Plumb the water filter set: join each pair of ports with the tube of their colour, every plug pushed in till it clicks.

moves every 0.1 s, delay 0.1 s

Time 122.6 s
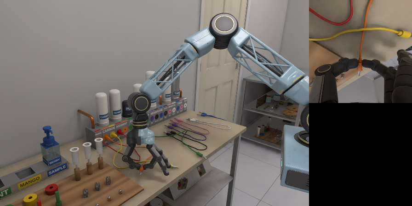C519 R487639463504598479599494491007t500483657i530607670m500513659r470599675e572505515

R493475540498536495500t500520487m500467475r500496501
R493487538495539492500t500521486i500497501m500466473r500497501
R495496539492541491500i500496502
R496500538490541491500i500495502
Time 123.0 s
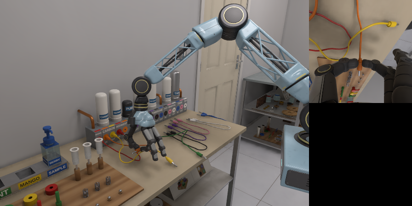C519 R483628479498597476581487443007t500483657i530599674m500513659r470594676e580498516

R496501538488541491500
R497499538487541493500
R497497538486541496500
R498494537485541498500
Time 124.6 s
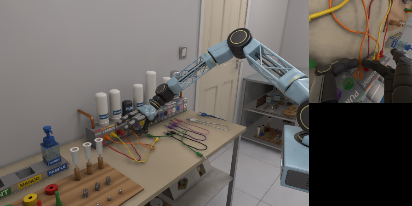C519 R470638539438568461453428449006t500483657i530594676m500513659r470594676e607523555

R500499500t500516491i500493503m500473482r500493503
R500500501500499500500t500513493i500492503m500478486r500492503
R498500501497496497500t500509495i500496502m500483489r500495501
R497500502494494494500i500502499m500483490r500502499e479502491
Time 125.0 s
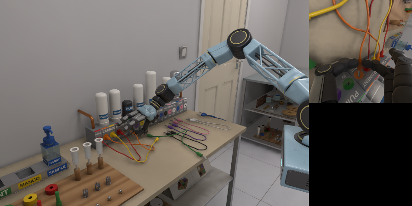C519 R470638539438568461453428449007t500483657i530589679m500513660r470589679e607523555

R495500502493493493500t500511494i500505498m500481488r500505498
R496500502495494494500t500510495m500483490r500505498
R497501503497497496500i500503499r500504499
R496501501499499498500i500502499r500503499
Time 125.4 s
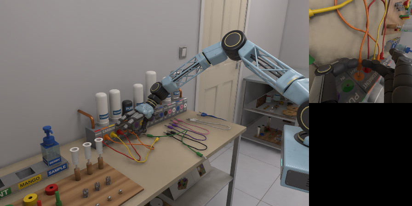C519 R469638540447569451452428450007t500482657i530591678m500513660r470591677e599525552

R496501502
R496501502
R496500504
R495500505
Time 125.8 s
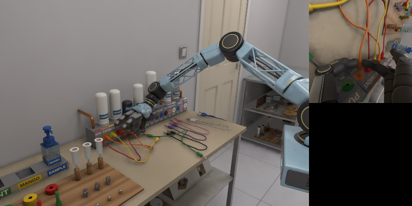C519 R467638541449570449451428451007t500482657i530593677m500513660r470594677e596527552

R495500506501500501500
R495500505
R495499506501501502500t500512493i500501500m500479486r500501500
R494499506501501502500t500515491m500476483
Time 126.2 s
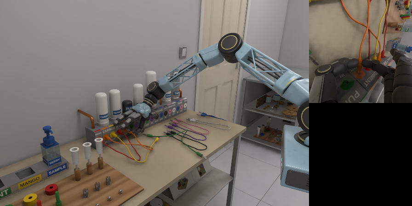C519 R465638542449570450452428450007t500482657i530593677m500513660r470594677e595528552

R497500503501501501500t500517489m500473480
Rt500519488m500470477
Rt500521486m500467474
Rt500522485m500466472
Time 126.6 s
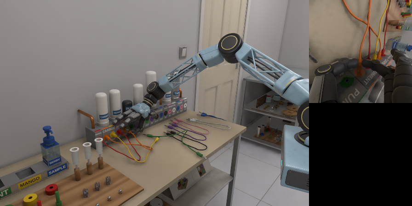C519 R464638543447569451452428450007t500482657i530594677m500513660r470595676e595528552

hold
R500499501
Rt500517489m500473480
R500499500t500506497m500489495
Rt500499500m500499500
R500500500m500501500
Rt500499500
Rm500501499
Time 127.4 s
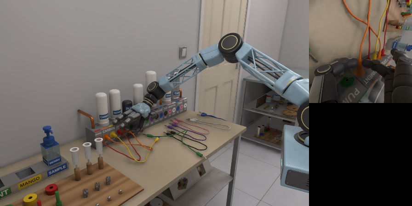C519 R464638543447569451452428450010t500481658i530594677m500514660r470595676e596528552

R500500500t500497499m500502499
Rt500495499m500504499
hold
Rt500499500i500511494m500503500r500511494
Rt500501501i500519490m500502501r500517491
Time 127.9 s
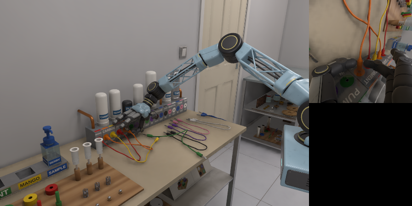C519 R464638543447569451452428450018t500477657i530595676m500518659r470595676e596528552

R501500499501501501500i500523486r500517490
R502500497502502502500r500515489
R503500496502502502500i500507494r500512491
R503501496502502502500t500502500i500507493m500498500r500511491
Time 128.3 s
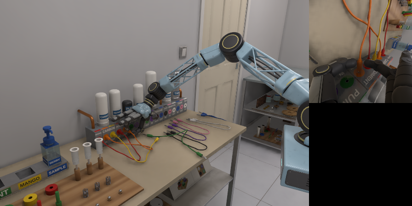C519 R465638542445569453452428449018t500478658i530618663m500519660r470616664e597527552

R502501498502502502500t500505500m500495500
R502500498502502502500
Rt500504500m500495500
R500500499t500499500m500495500
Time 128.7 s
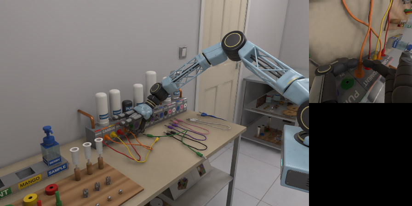C519 R466638542442569457453428449010t500482658i530619662m500515660r470622660e599526553

Rm500495500
Rt500503498i500505495m500494497r500502498
Rt500514492i500502498m500481487r500499500
R499501501t500522486i500499501m500471476r500496503
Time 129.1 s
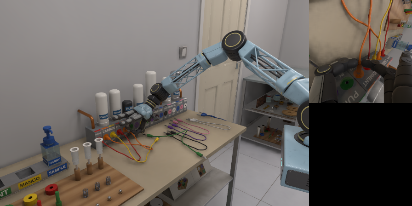C519 R466638541442569457453428449006t500482657i530618662m500511660r470621661e600525553

R499500502t500522485i500496503m500468473r500494505
R497499503t500523485i500495504m500466472r500495504
R494499506i500494504m500465472r500496503
R491499509i500494504r500496502
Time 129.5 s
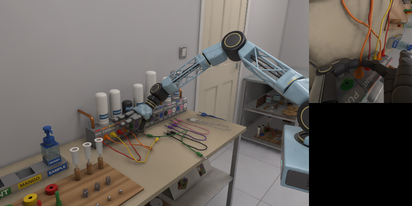C519 R465639541442569457453428449003t500485657i530613667m500511660r470612667e599526553

R488499513t500523485i500495503r500497502
R486498515i500494503r500498501
R490499510i500494503m500464471r500495503
R491498510501501501500i500494503
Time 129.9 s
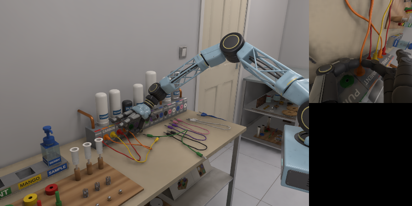C519 R463639543442569456453428449003t500485657i530605671m500511660r470608670e597528553

R493498507i500493503r500496503
R495498505i500493503r500496502
R496498505i500494503r500499500
Rr500502499
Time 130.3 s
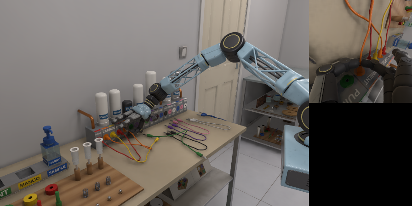C519 R463639543442569457453428449002t500485657i530597675m500511660r470602674e598527553

Rr500499500
Rt500523484r500498501
Rr500500499
R498499502r500498501
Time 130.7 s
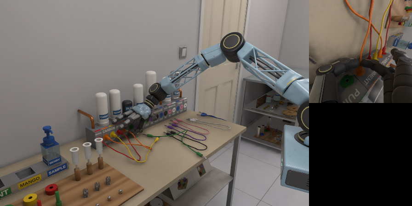C519 R463639543442569457453428449002t500485657i530595676m500511660r470601674e598527553

R500499500t500523485m500465471r500498501
Rt500516490i500508496m500474480r500504498
Rt500501498i500519490m500494493r500515490
Rt500490502i500521487m500511499r500516489
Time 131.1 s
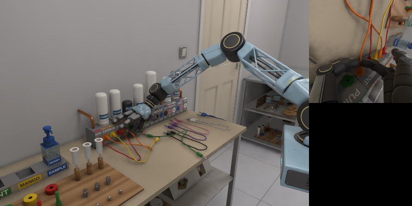C519 R464639544441569457453428449002t500485657i530599674m500511660r470603673e598527553

Rt500488502i500516489m500513500r500515489
Rt500488502m500514501r500512491
R501497500t500494500i500507494m500506501
R503487499t500499499
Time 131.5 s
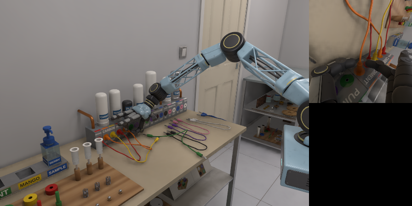C519 R463639544441569457453428449027t500474659i530616665m500524660r470623659e598527553

R507474498501500499500m500499500r500501499
R516459495504500496500i500505496e518464489
R524453493507501493500e524454484
R526469492511505489500i500505496e512450472
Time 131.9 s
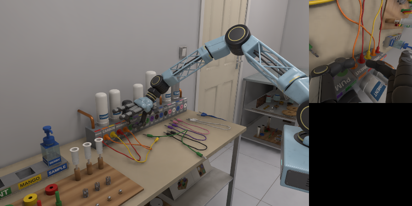C519 R468626542444572460450432446027t500474657i530618663m500524660r470624657e602518550

R522493489514508485500i500505495e492450457
R519506487516510483500i500504496e479453447
R519505491514514485500i500504496e476457443
R518503495510519488500i500503497e479465447
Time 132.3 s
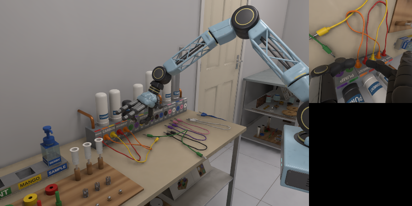C519 R478623539456588482432455443026t500474658i530621661m500524660r470625657e603498535

R516503497507523490500e482472452
R515503498506524491500e482478454
R515501498506524492500i500503497e482482456
R516499498505525492500e485485461
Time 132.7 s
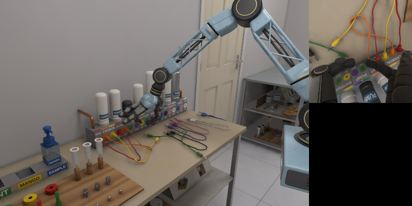C519 R485624538466594503411469465026t500474658i530619662m500524660r470625657e595486515

R516497498504526492500i500503497e486489467
R517497499503527491500i500503497e484492467
R518501500503530490500i500503497e479498467
R521506501502535488500e474504470
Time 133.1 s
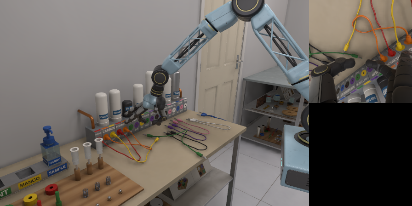C519 R493623538481597517402481500026t500474658i530617664m500524660r470625657e590481501

R520512503501532489500
R515516504500524492500
R510514503500514495500
Ri500506495
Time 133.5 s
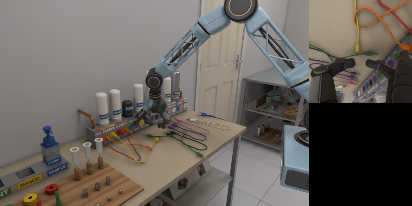C519 R501628539502598521408493540026t500474658i530616665m500524660r470625657e581483493

R501501499500501499500
hold
Ri500505496
R500505499500497500500i500505496
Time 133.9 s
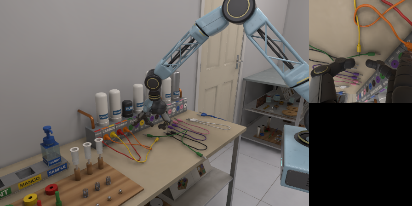C519 R501629539504598521409495542026t500474658i530618663m500524660r470625657e579485493

R500513498500494500500i500505496
R501524498500493500500i500504496
R501534498500495500500
R500537499i500503497
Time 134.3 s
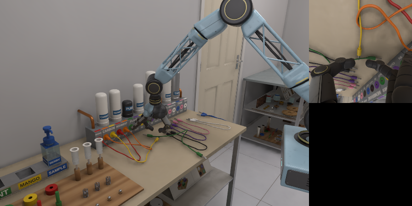C519 R501636538502598521406495535026t500474658i530622659m500524660r470625657e577487494

R499534500500499500500i500503497
R501526500t500504500m500497500
R501520499t500505500m500495500
R499515499
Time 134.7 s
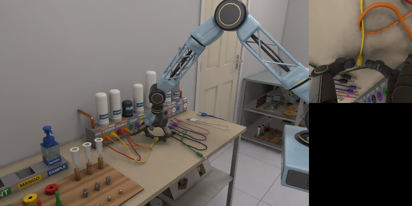C519 R501647539497598522407489534023t500476658i530631651m500522660r470625657e572491495

Rt500503500m500495500
Rt500503500m500495500
Rt500503500m500495500
Rt500504500m500495500
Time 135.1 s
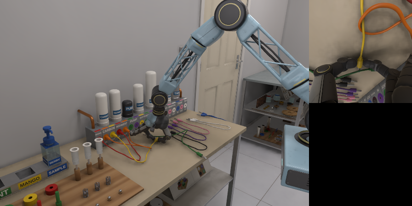C519 R501648538494597522407487534013t500480658i530632650m500516660r470625657e573491495

Rt500504500m500495500
Rt500499500m500499500
Rt500503498i500492508m500494497r500497502
Ri500490510r500496504
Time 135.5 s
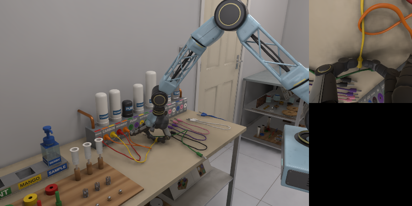C519 R501648538494597522407487534009t500481658i530632650m500514660r470624657e573491495

Rt500504498r500496504
Rm500494497r500496503
Rt500505498i500489511m500493497r500498501
Rt500505497m500492496
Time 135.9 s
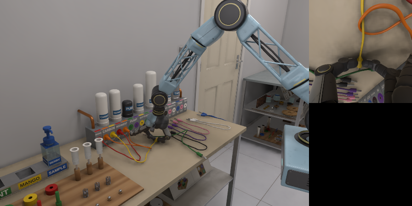C519 R501648538494597522407487534008t500481658i530631650m500513660r470618663e572491495

R499506500
R499504500t500506497m500490495r500504496
R499504500
Rt500507496m500489494r500505496
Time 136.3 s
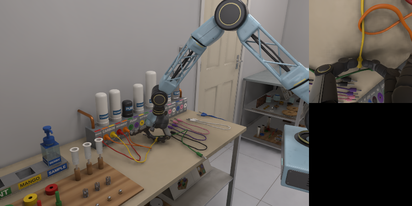C519 R501647538495597522407487534008t500481658i530631651m500513660r470614666e573491495

hold
Rt500508495m500487493r500504497
hold
Rt500509495m500486492
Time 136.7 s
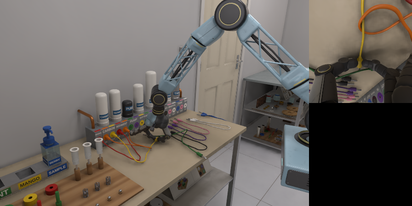C519 R501647538495597522407488534008t500481658i530631651m500513660r470616664e573491495

hold
Rt500510494m500484491
R499506500
R499493499t500511494m500483490r500499501
R500473498
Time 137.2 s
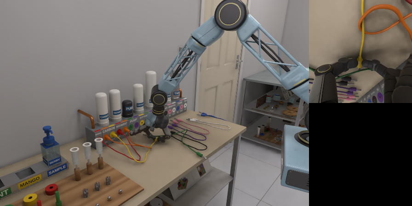C519 R501647538495597522407488534008t500481658i530631651m500513660r470618663e573491495

R501454496t500512493i500490510m500482489
R503442493t500513493i500492507m500481489r500499501
R501450485500505496500
R495473474500513498500t500514492i500496503m500479487r500499501
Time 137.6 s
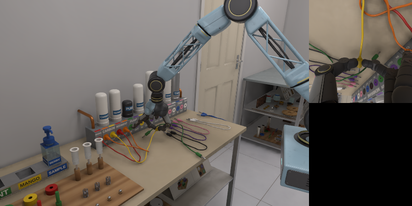C519 R502628536500598522406493534008t500482659i530618663m500513660r470616664e580483492

R496497471499523498500e490502483
R505509476499533499500e486506486
R514510482500539499500t500515491i500497502m500477485r500499501e487505486
R516507482500540499500
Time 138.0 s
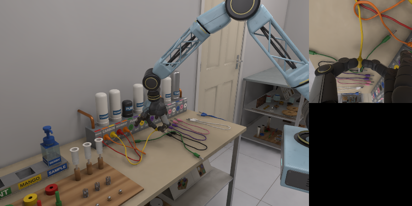C519 R503626525510598519426494567008t500482659i530615665m500513661r470615665e579482484

R517503482500540499500t500516490i500496503m500476484
R518500482500540500500
R518502477500538500500i500497502m500475483
R518507470500535500500t500517489i500499501m500474482r500499500
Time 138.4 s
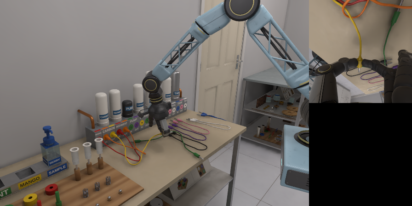C519 R511627517519598510476494597008t500482659i530611668m500513661r470614666e576482478

R519517464500530500500
R518525458500524500500
R517529456499519499500t500518488i500502499m500472481r500503498
R516529457499517500500m500473481r500505496
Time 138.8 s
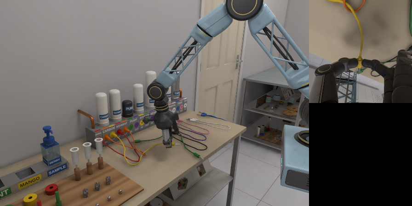C519 R519635501521598502518494598008t500482659i530611669m500513661r470608670e575481472

R513527464500514500500t500509495i500501499m500486492r500502499
R510525474500510500500t500499500i500499500m500499500r500499501
R505519485499505500500i500501500m500501500
R502509495t500499500
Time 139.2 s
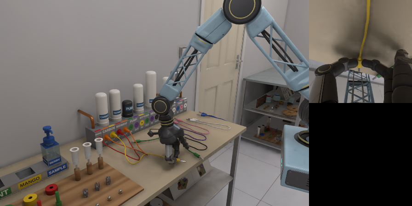C519 R523647487522598498535494593008t500481659i530607671m500513661r470608670e570484466

Rt500498500m500502500
R501501500i500498501m500502500
Rt500495500i500498501m500507500r500503498
Rt500493499i500506496m500510499r500509494
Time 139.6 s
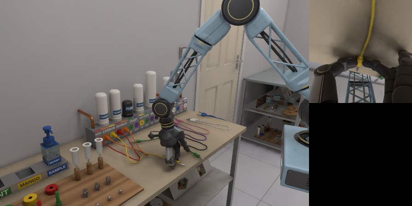C519 R524648487521598498536494593012t500480659i530611668m500515661r470607671e569485466

Ri500510492m500508499r500511492
Rt500497500i500513490m500504500r500507495
Ri500506495m500501500r500505496
Rr500505495
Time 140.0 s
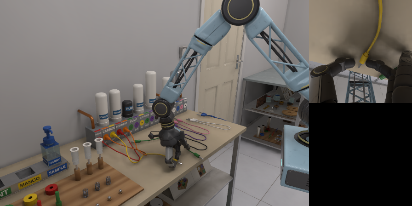C519 R524648487521598497536495593026t500474658i530619662m500524660r470616665e569485466

Rt500501500i500504496
Rr500505495
R500499500r500505496
R498492502500496500500i500505496
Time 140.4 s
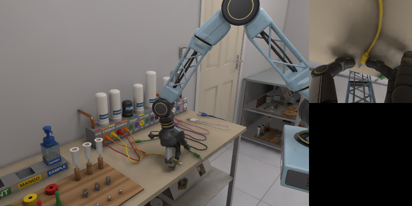C519 R524648487521598497536495593026t500474658i530621660m500524660r470616665e569485466

R496483504501490500500r500506495
R492474509500479500500i500503497r500505496
R487469513500467500500r500505496e516488505
R483468518500458500500r500504496
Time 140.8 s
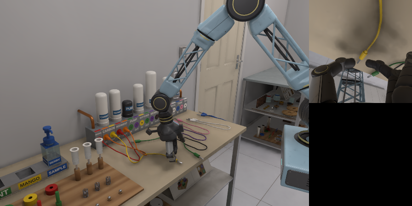C519 R521640489521598502514495599026t500475658i530625657m500524660r470622660e573482466

R482471519500453500500
R480476520500451500500r500503497
R480483520500450500500r500503497
R481489520500449500500
